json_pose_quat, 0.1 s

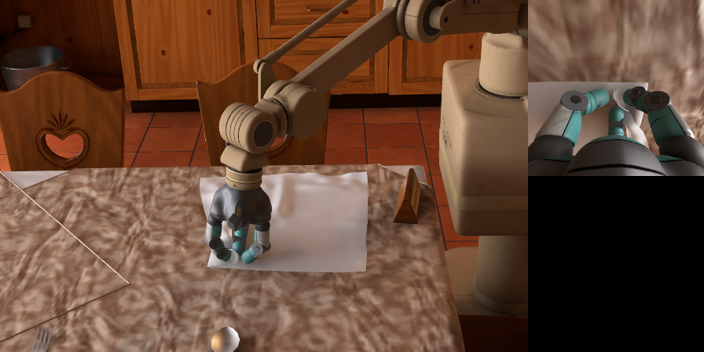R 594 598 791, 13 14 -98, 85 -53 4, 23, tips 0 -22 118, 19 11 118, -19 11 118. Camera 424 1849 1603, 8 -88 -47, -100 -7 -5
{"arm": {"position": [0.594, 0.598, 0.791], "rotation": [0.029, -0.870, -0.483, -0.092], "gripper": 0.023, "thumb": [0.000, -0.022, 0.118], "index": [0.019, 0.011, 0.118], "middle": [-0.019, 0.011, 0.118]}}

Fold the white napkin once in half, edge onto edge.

{"arm": {"position": [0.594, 0.598, 0.789], "gripper": 0.018, "thumb": [0.000, -0.019, 0.119], "index": [0.016, 0.009, 0.121], "middle": [-0.016, 0.009, 0.122]}}
